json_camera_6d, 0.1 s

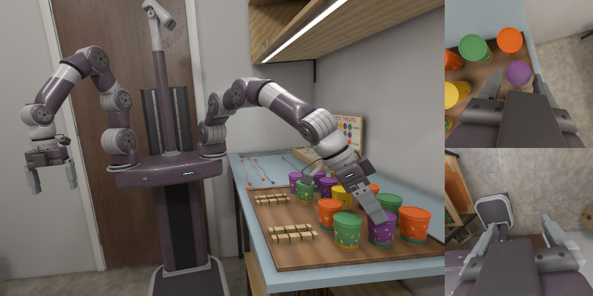R -522 122 714, 8 98 20, -98 11 -15, 94. L 340 136 509, 56 83 -5, -39 21 -90, 65. Base. Camera 347, -8 -98 -20
{"right": {"position": [-0.522, 0.122, 0.714], "rotation": [0.168, 0.183, -0.969, -0.982, 0.112, -0.149], "gripper": 0.094}, "left": {"position": [0.340, 0.136, 0.509], "rotation": [0.736, -0.518, -0.436, -0.386, 0.207, -0.899], "gripper": 0.065}, "base": [0.000, 0.000, 0.000]}

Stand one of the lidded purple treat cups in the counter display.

{"right": {"position": [-0.521, 0.122, 0.714], "rotation": [0.168, 0.183, -0.969, -0.982, 0.112, -0.149], "gripper": 0.094}, "left": {"position": [0.341, 0.148, 0.512], "rotation": [0.735, -0.519, -0.436, -0.387, 0.207, -0.899], "gripper": 0.065}, "base": [0.000, 0.000, 0.000]}
